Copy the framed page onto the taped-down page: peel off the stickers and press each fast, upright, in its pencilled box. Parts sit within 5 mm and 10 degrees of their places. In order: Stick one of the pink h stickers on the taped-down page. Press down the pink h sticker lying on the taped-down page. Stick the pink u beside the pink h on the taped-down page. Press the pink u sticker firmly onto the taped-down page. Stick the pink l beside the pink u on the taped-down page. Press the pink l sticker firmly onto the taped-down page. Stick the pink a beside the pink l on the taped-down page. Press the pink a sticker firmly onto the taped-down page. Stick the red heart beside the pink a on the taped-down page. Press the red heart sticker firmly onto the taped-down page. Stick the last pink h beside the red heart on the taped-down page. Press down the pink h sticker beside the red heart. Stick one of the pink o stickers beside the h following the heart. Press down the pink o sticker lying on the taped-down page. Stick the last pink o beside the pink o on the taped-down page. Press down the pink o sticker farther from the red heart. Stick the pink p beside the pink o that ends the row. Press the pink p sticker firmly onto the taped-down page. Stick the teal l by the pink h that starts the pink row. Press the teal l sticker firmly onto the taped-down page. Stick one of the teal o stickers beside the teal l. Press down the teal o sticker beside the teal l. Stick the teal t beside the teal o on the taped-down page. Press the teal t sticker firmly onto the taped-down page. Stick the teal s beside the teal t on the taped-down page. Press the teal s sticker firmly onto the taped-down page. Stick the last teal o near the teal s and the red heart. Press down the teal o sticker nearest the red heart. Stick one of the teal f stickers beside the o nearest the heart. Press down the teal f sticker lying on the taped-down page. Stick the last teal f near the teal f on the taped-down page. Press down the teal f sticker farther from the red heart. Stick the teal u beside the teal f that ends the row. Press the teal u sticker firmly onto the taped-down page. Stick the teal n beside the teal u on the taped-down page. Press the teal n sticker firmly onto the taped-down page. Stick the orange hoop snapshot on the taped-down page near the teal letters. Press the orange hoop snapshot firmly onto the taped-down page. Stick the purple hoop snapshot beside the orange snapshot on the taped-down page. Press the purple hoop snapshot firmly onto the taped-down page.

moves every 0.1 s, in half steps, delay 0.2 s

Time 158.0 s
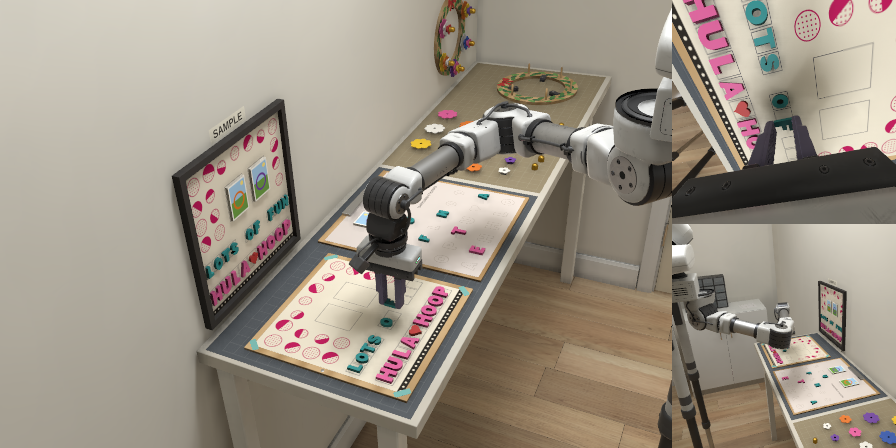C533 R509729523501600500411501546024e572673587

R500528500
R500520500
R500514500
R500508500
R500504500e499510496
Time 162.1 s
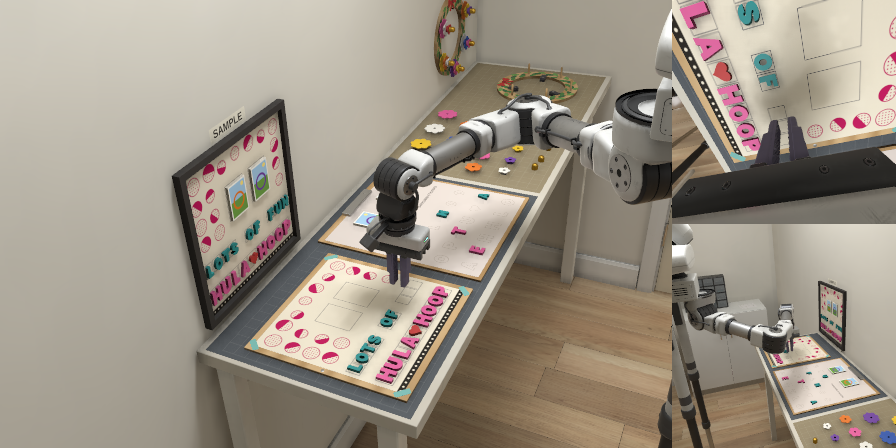C533 R514727538499600500411499546013e585671592

R533500597
R533500597e572494510
R533500597e565496505
R532500595e564498504
R531502591
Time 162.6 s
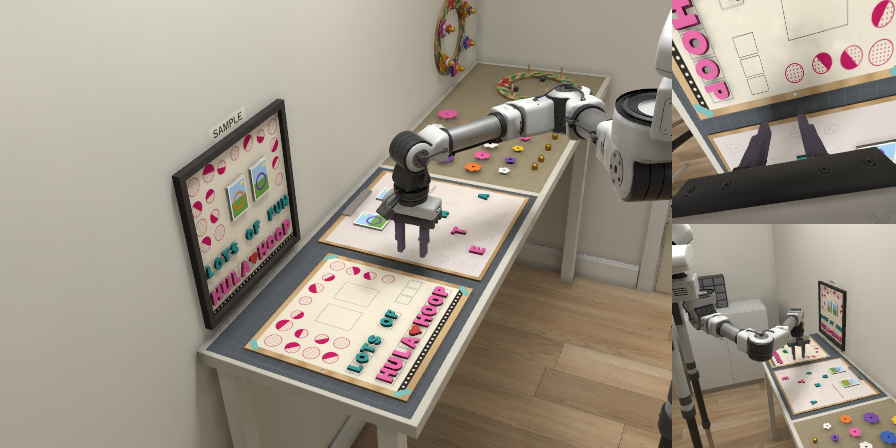C533 R522727563499600500411499546039e605669597

R529506582
R521508563
R514506542501500498500
R507504521
hold
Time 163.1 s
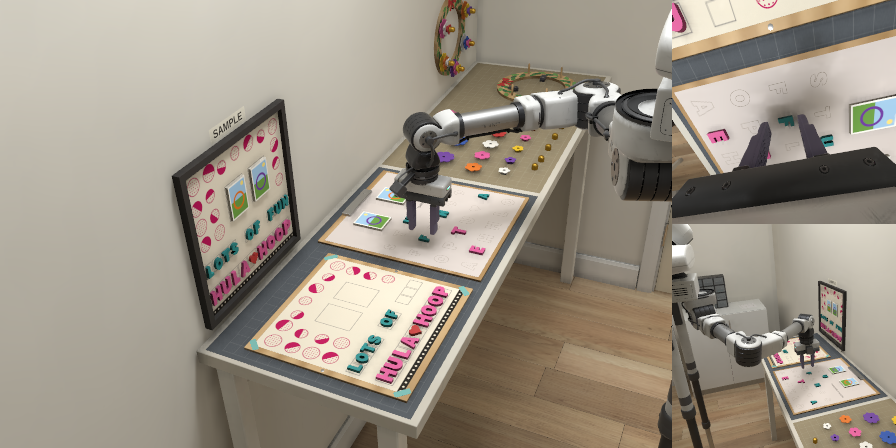C533 R529728584499600500411499546039e619668597

hold
hold
R500514500
R500530500
R500534500
R500526498
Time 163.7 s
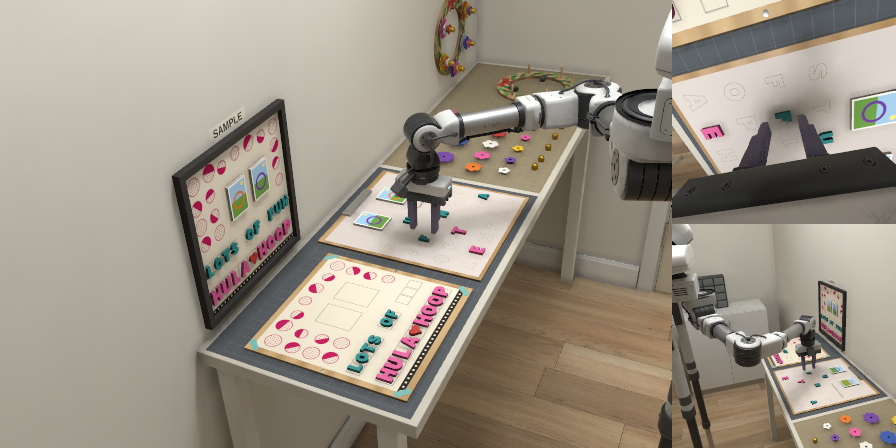C533 R530731585500600501411500546039e619668597

R500516498
R500510500
hold
hold
R500500500498500500480
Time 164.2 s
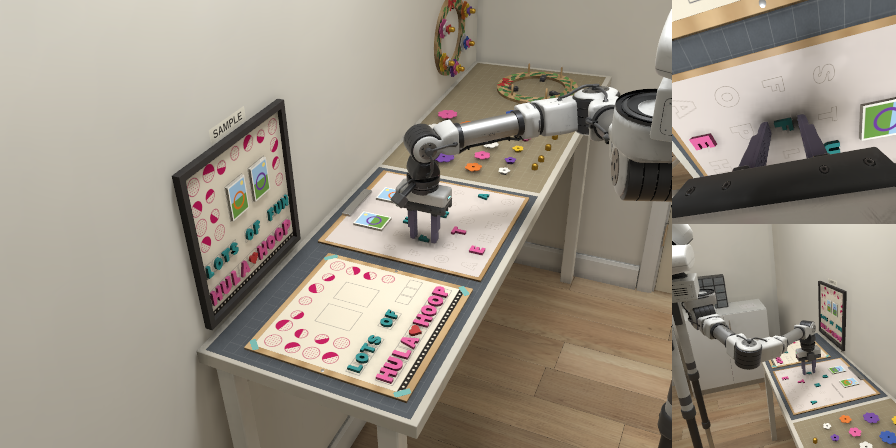C533 R530736585500600501411500546039e619671597

hold
hold
hold
hold
hold
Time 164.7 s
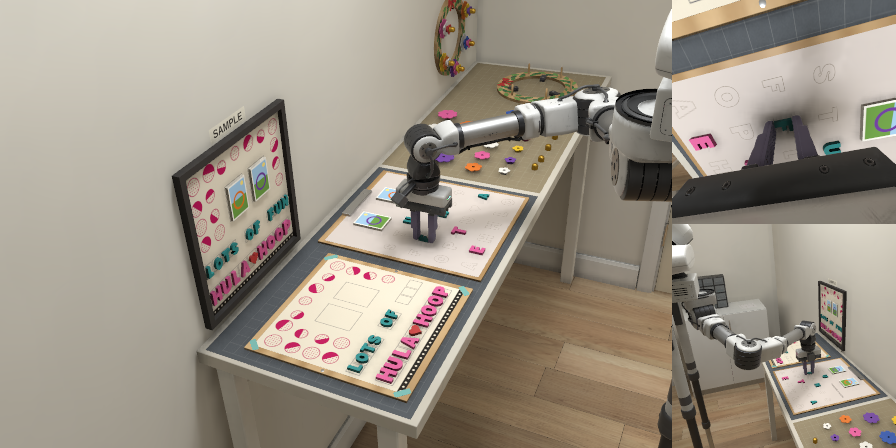C533 R530736585500600500411500546024e619671597

R500498500
R500488500502500500493
R500478498502500500504
R495470489500500500500
R492468475
R487472454e482496502
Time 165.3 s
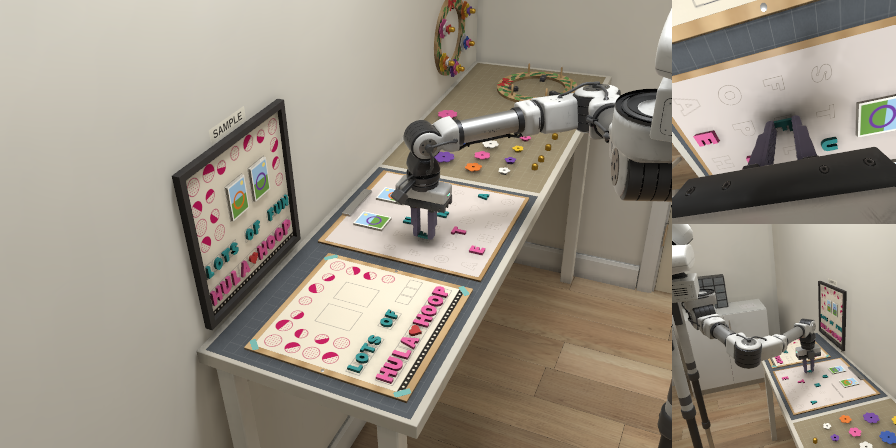C533 R530733585500600501411500546024e619670597

R481478435e469502501
R475488420
R471496410
R472500406
R472500406
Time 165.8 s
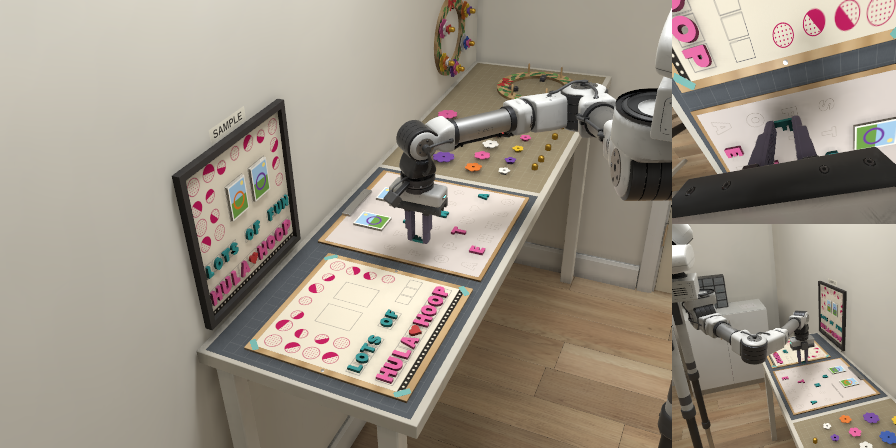C533 R525727570500600500411500546024e613669598

R472500408
R472502408e433518487
R473504412e435520484
R475506420
R482506441
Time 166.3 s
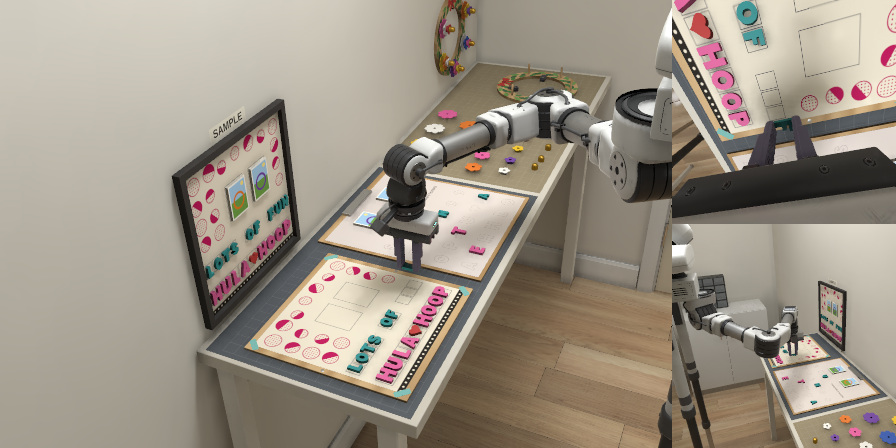C533 R518727546500600500411500546024e596670596

R489508460
R495506481
R498502492
hold
hold
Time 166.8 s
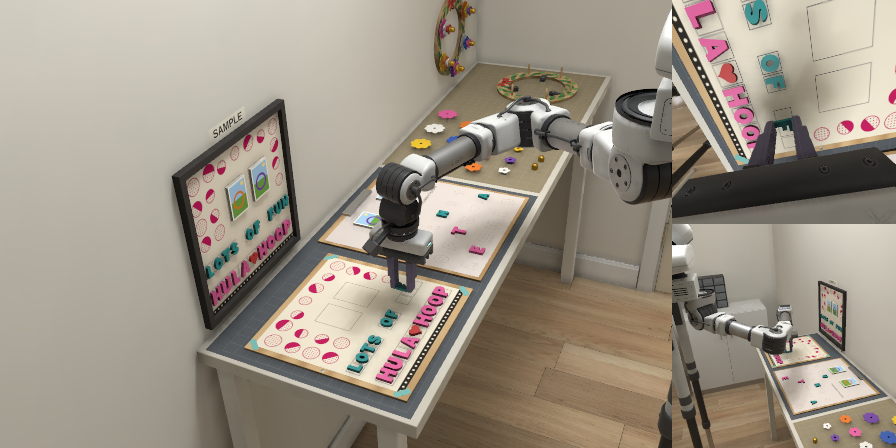C533 R515729534500600500411500546024e584673592

R500514502500500502500
R500528500
R500532500
R500524500
R500516500
R500510500
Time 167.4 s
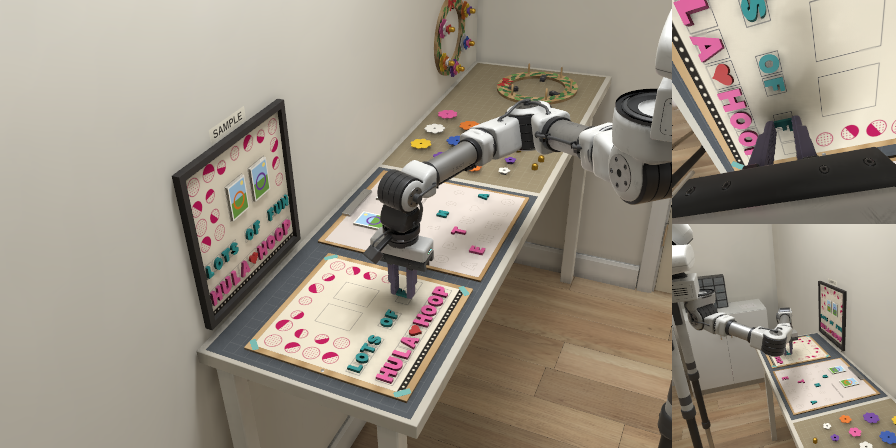C533 R515733534500600500411500546024e585674592

R500506500
R500504500
R500504500
R500504500500500500510
R500504500500500500509
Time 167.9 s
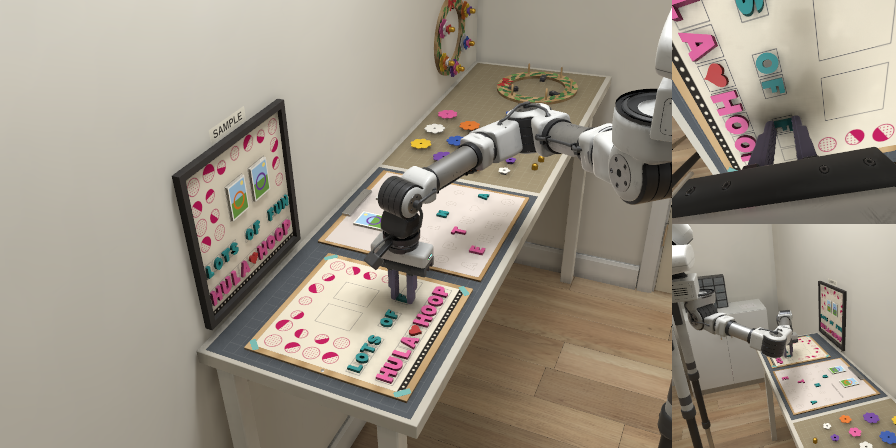C533 R515736534500600500411500546024e585676592

hold
hold
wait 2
R500498500
R500490500
R500484500
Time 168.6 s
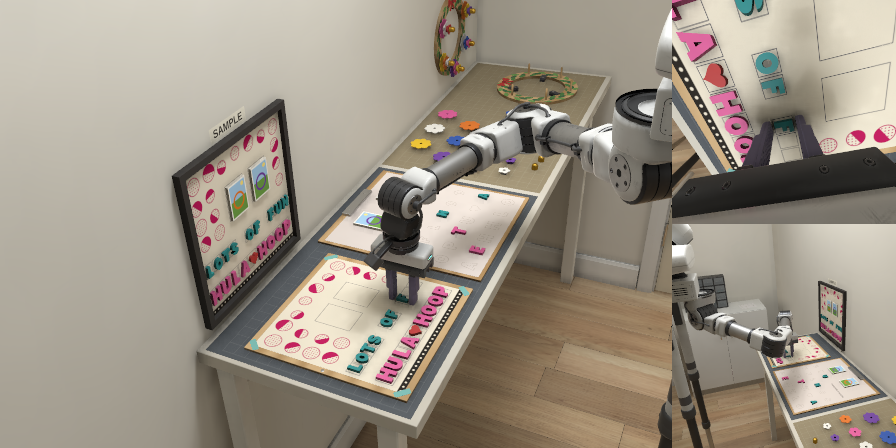C533 R515736534500600500411500546033e585676592

hold
hold
hold
R500502500500500500480
hold
R500500500
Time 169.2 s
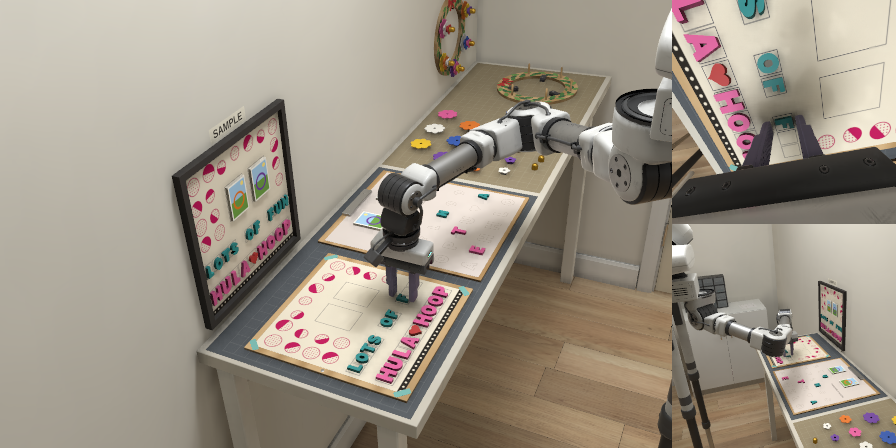C533 R515734534500600500411500546033e585675592

hold
hold
hold
hold
R500502500
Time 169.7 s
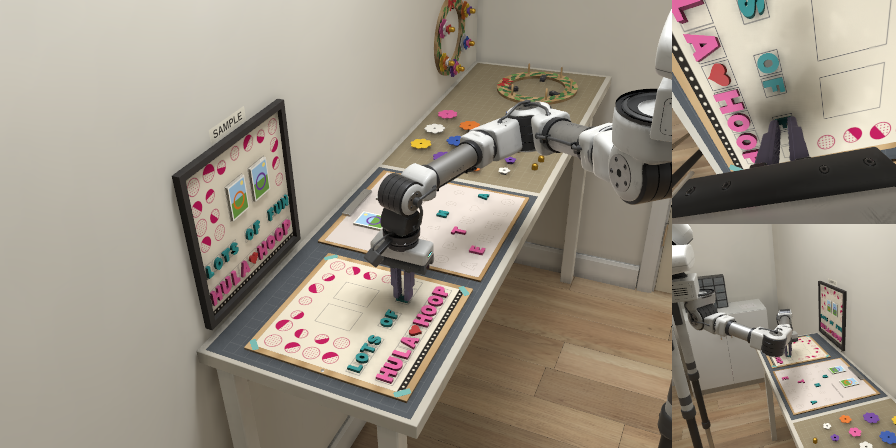C533 R515734534500600500411500546013e585675592

R500504500
R500504500
R500504500
R500504500
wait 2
R500496500
R500486502500500500526
R501472512
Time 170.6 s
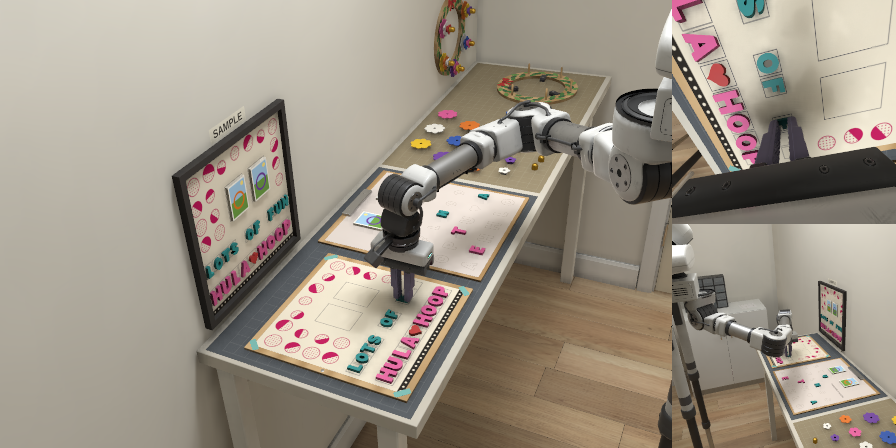C533 R515735534500600500411500546013e585675592

R504466528
R506470554e536486514
R509478576e549488515
R512488596e561490517
R512496604
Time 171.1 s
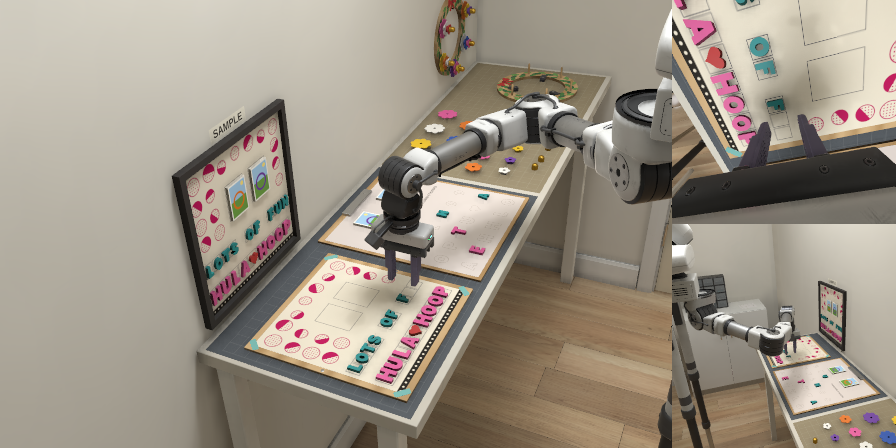C533 R516728542499600500411499546039e589672594

R513500608
R513500608
R513500608
R513500608e540496503
R513500608
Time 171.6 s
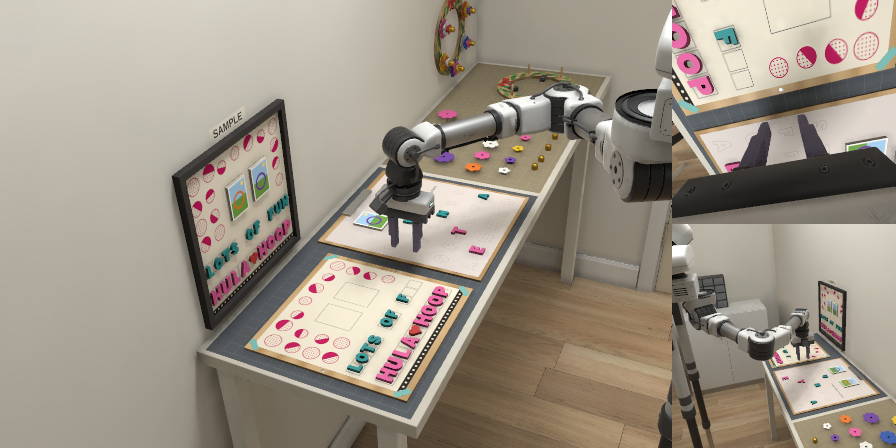C533 R519727569499600500411500546039e604669597

R512502606
R513504602
R511506592
R508506572
R505506546
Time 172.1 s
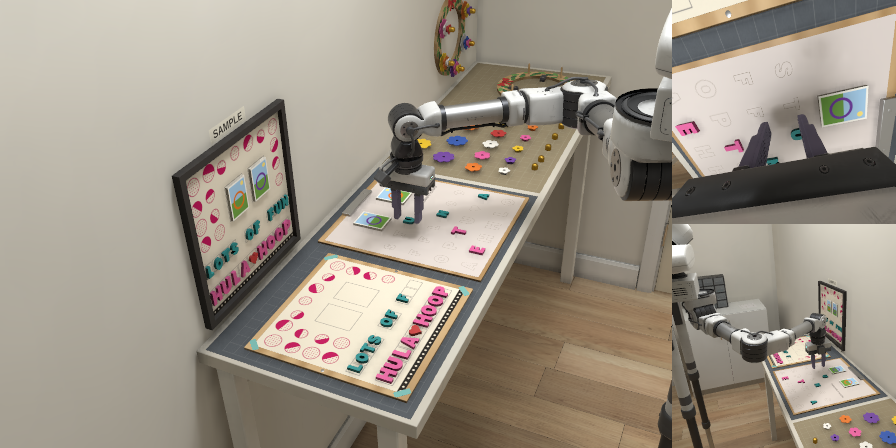C533 R522728596499600500411500546039e612667598

R503504522
R502502508
hold
hold
R500516498500500498500
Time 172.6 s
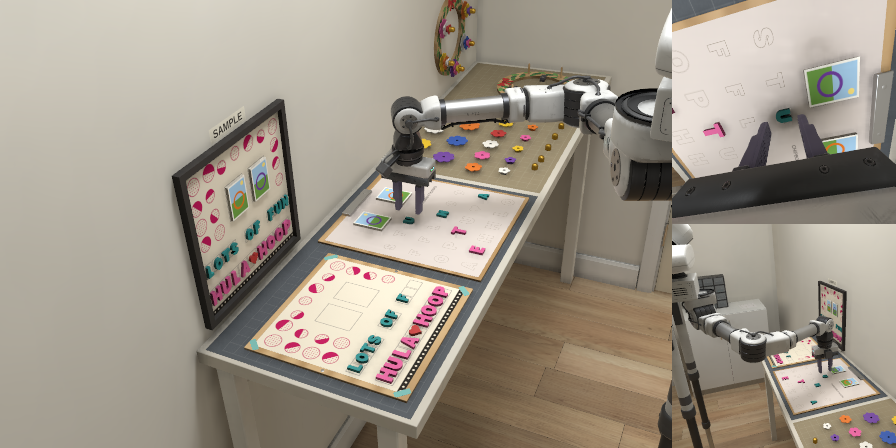C533 R523729605499600500411499546039e614667598

R500530498
R500532498
R500524500
R500516500
R498512500
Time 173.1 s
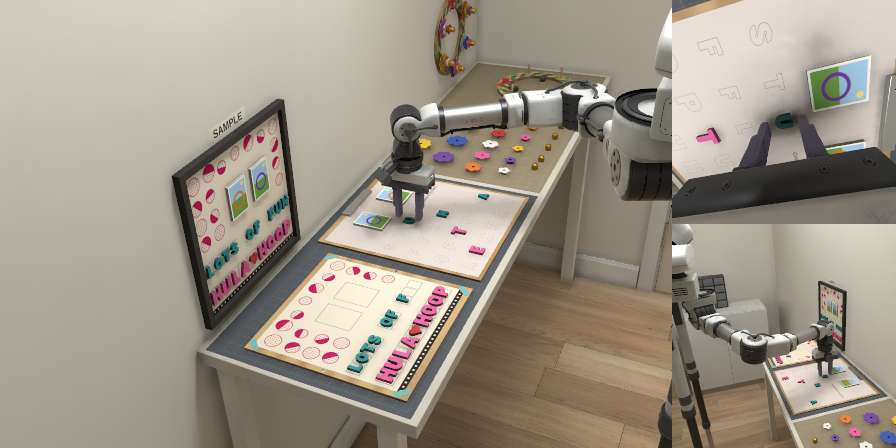C533 R523734605500600500411500546039e613669598

hold
hold
hold
R502498500500502500480
hold
R500500500500500500500
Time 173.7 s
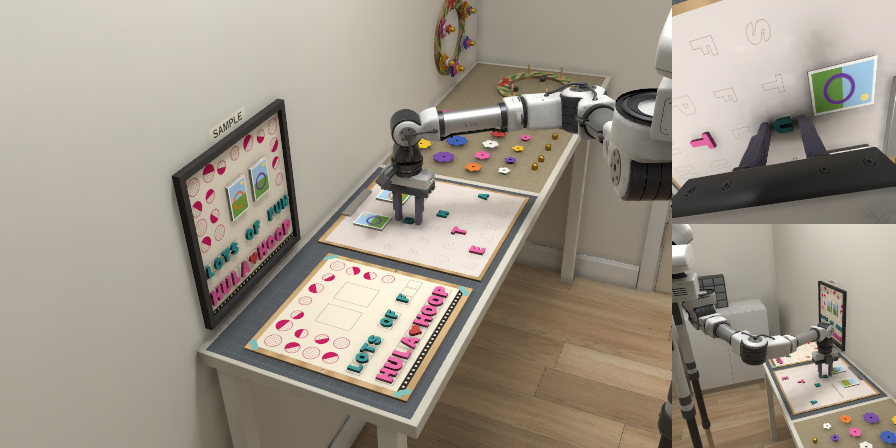C533 R523736605500600500411500546039e613670597

hold
hold
hold
R500494500e500502500
R500484500500500500493
R498474492500500500504
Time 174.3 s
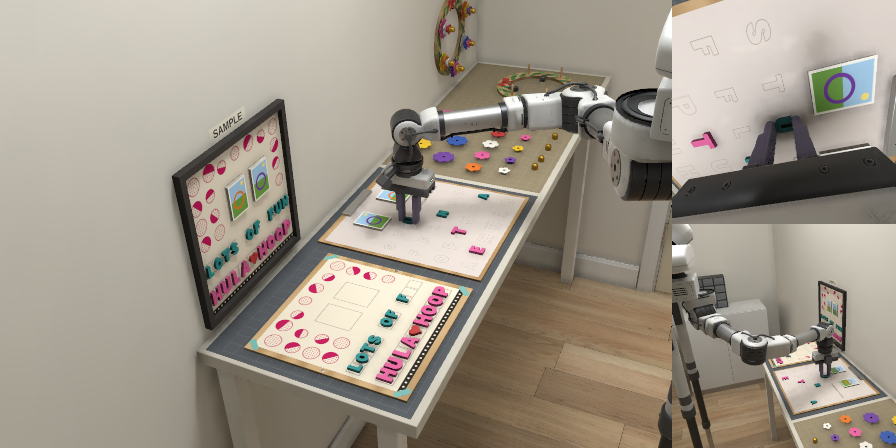C533 R523736604500600500412500547024e613670597

R497468478
R495468454
R494474430
R493482407e492502500
R492492393e481508498
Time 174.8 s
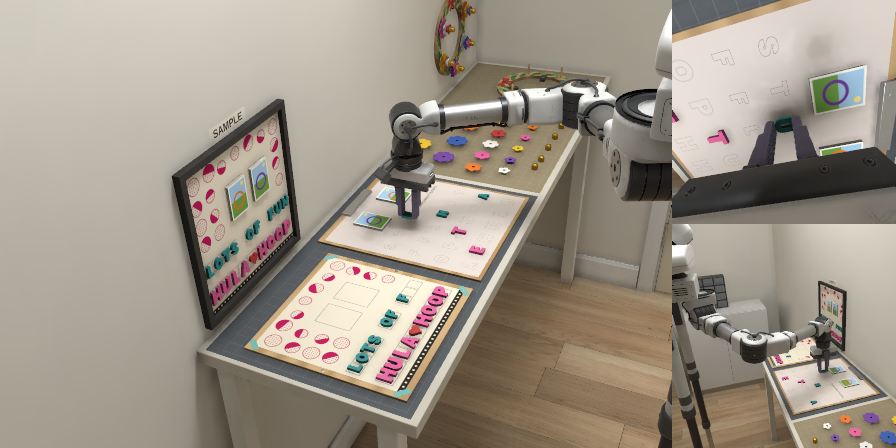C533 R522729600500600500412500547024e613667598

R490500385e475512498
R489502383e462508496
R489500381e458512495
R489500381
R490502387
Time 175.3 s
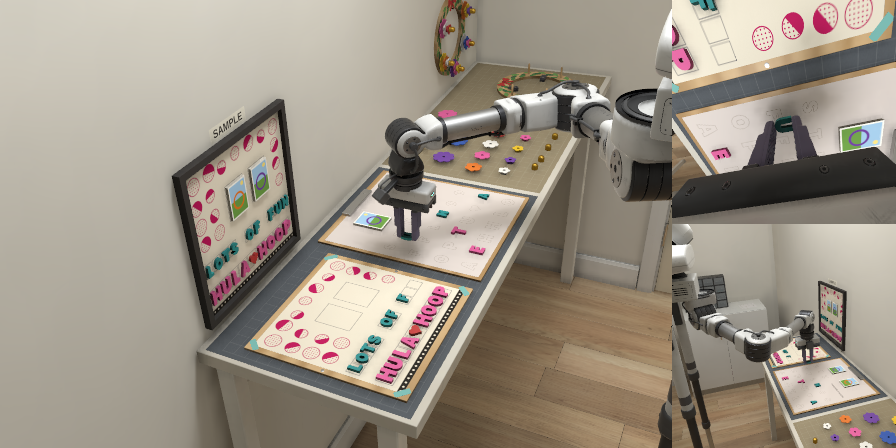C533 R520727573500600500412500547024e607668597

R492504393
R494506411
R495508435
R497506462
hold
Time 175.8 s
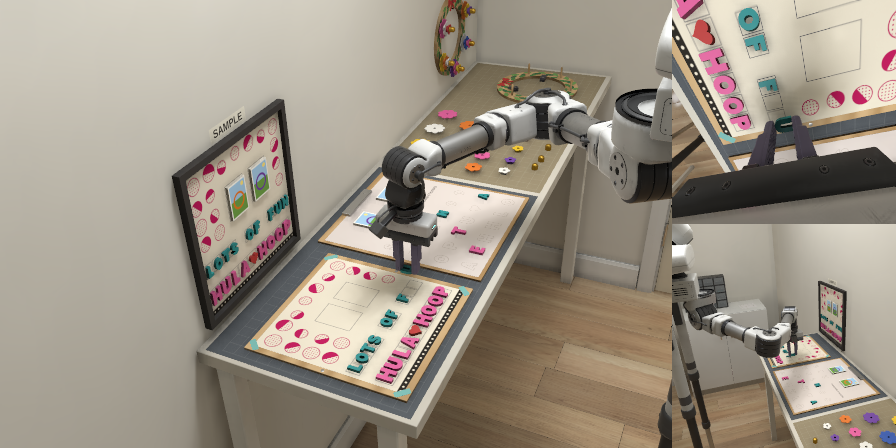C533 R518728545500600500412500547024e593671595

hold
hold
R500516500
R500530500500500502500
R500532500
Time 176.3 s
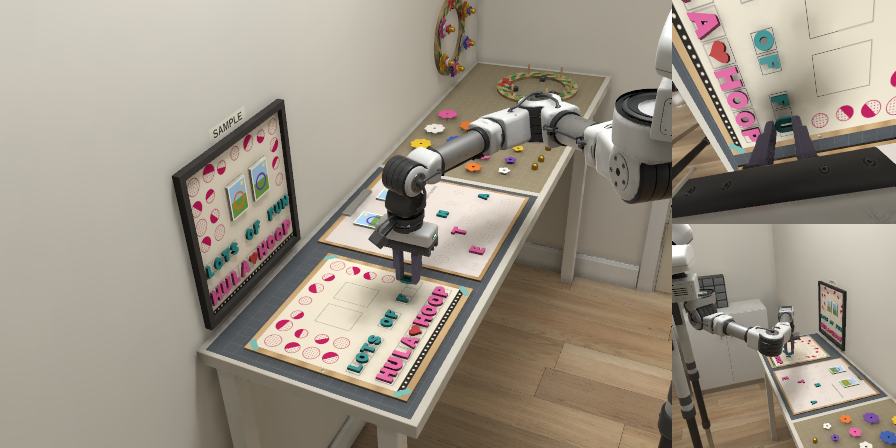C533 R518729540500600500412501547024e590671594

R502524500
R500516500e501512498
R500510502e501512498
R500506502
R500504500
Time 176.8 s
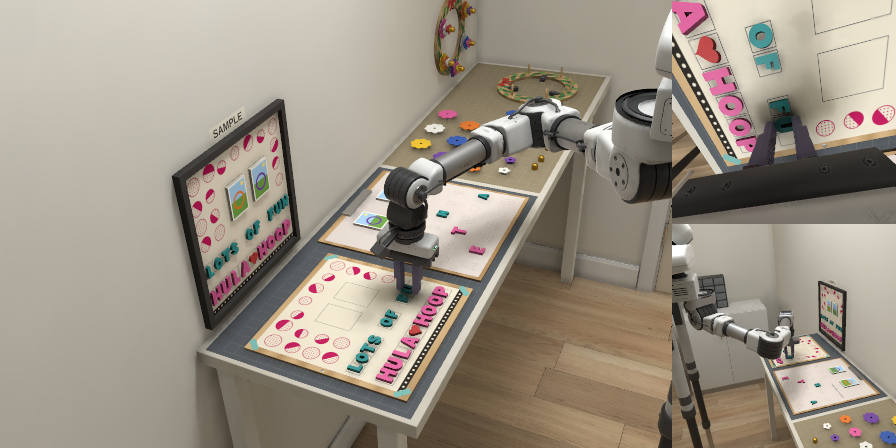C533 R518735540500600500412500547024e591675594

R500504498
R500504498500500500510
R500504500500500500509
hold
hold
hold
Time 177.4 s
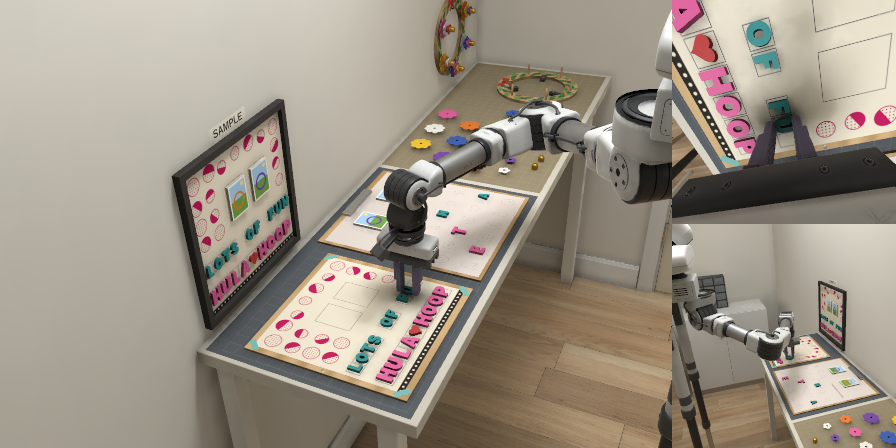C533 R518736540500600500412500547024e591675593

hold
hold
R500490498
R500482498
R500488500
hold
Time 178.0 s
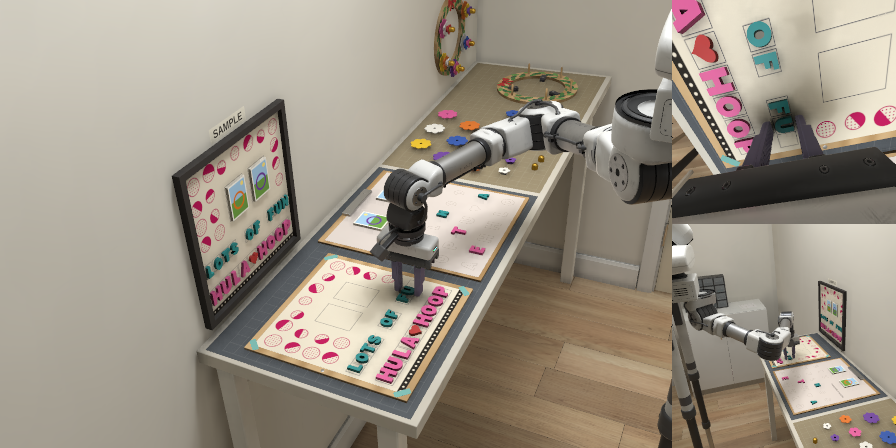C533 R518735540500600500412500547033e591675593

R500502500
R500502500500500500480
hold
hold
hold
hold
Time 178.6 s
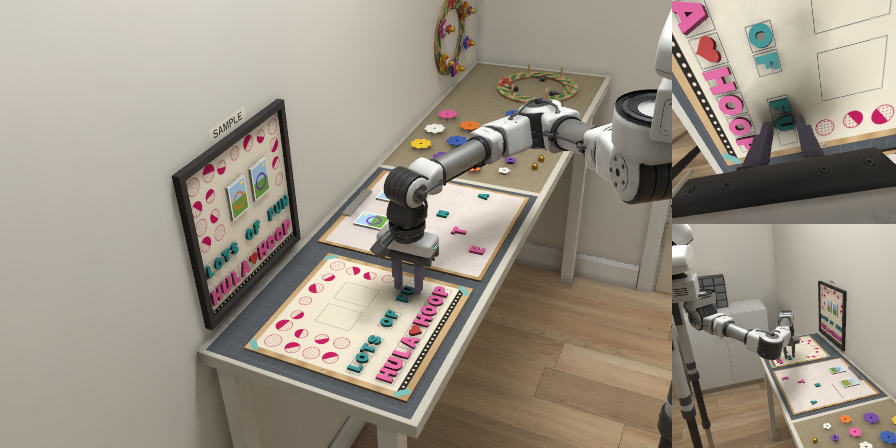C533 R518734540500600500412500547029e591675594

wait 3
R500502500
R500504500
R500504500
R500504500
hold
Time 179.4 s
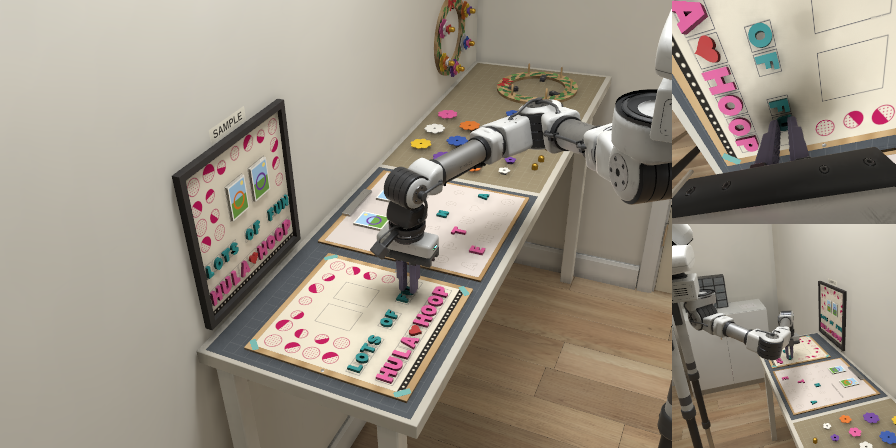C533 R518735540500600500412500547013e591675594

hold
R500496500
R500486502500500500526
R505472513
R511466528
R518470553
R525478574
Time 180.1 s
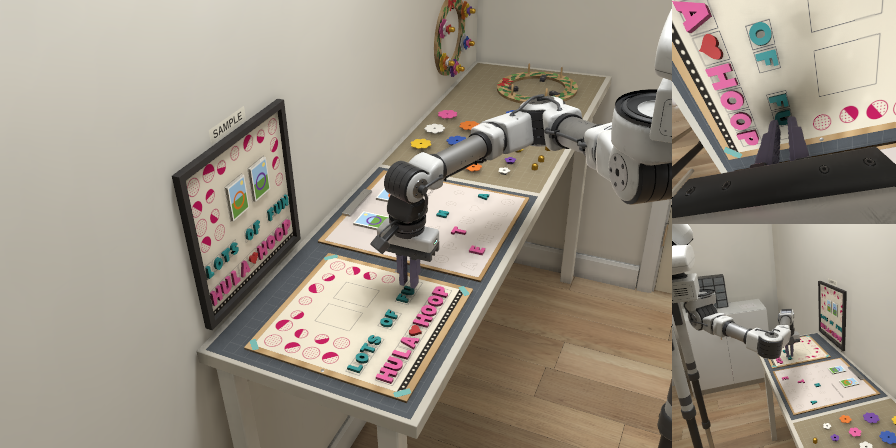C533 R519731542499600500412499547015e592673594

R532488593e575490511
R536496603e580494508
R539502606e579494504
R539502606e574494501
R539500606
